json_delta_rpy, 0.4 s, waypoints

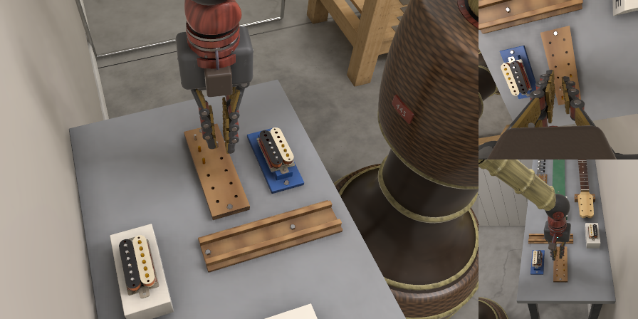R 595 27 84, 0 2 -100, 97 -26 -1, 13. Camera 751 464 644, -24 -55 -80, -92 40 0

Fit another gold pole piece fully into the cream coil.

{"arm": {"position": {"x": 27.8, "y": -7.0, "z": -44.5}, "rotation": {"roll": -1.5, "pitch": 0.3, "yaw": -5.4}}}
